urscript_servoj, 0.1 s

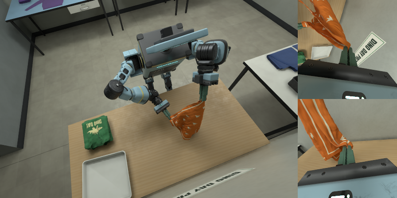R joints 144 33 -140 136 -9 -75 -52, 536 -120 218, 94 30 -17, 30 -95 0, 2. L joints 147 5 -66 61 -104 93 154, 610 -6 549, 64 -22 -74, 77 21 61, 3. Torso joints 394. Base. Camera 848 -309 1131, -48 9 -87, 31 95 -7
servoj([2.5111, 0.5828, -2.4396, 2.3710, -0.1532, -1.3076, -0.9078]) # right
rq_move(251) # right
servoj([2.5614, 0.0896, -1.1558, 1.0560, -1.8162, 1.6245, 2.6817]) # left
rq_move(248) # left
set_torso([0.394])
set_base([0.000, 0.000, 0.0000])

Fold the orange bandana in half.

servoj([2.5268, 0.7571, -2.4521, 2.3841, -0.3000, -1.0627, -0.9669]) # right
rq_move(255) # right
servoj([2.5588, 0.1090, -1.1557, 1.0979, -1.8079, 1.6409, 2.6761]) # left
rq_move(243) # left
